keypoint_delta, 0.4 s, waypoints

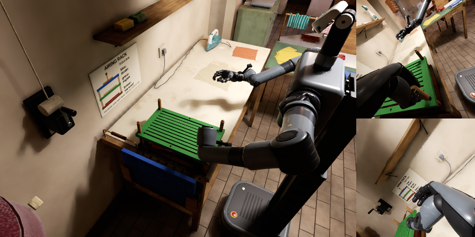R 254 772 1164, -69 0 -72, -72 0 69, 40, tips 17 18 123, 26 75 124, 6 75 125, -13 40 66. L 144 824 670, 1 100 1, -14 1 -99, 10, tips 16 -34 123, 25 -61 125, 6 -60 124, -14 -43 56. Base. Camera 1885, 0 69 73, 100 0 0

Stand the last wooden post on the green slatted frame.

R500500500496500503503500497t500500500i500500500m500500500r500500500 L498510499505501513502501493t503477491i499514495m500511495r500501500 B500500500
